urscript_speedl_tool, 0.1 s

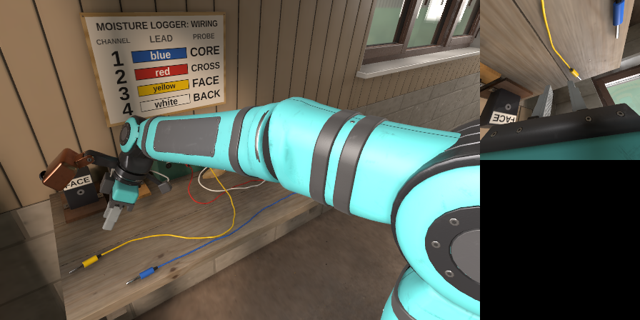R -299 453 478, -47 87 -17, 35 1 -94, 30. Camera 540, 1 51 86, 100 -2 0

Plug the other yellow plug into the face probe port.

speedl(in_tool([-0.050, 0.057, 0.095, -0.22, 0.00, -0.39]), a=5)
rq_move(185)
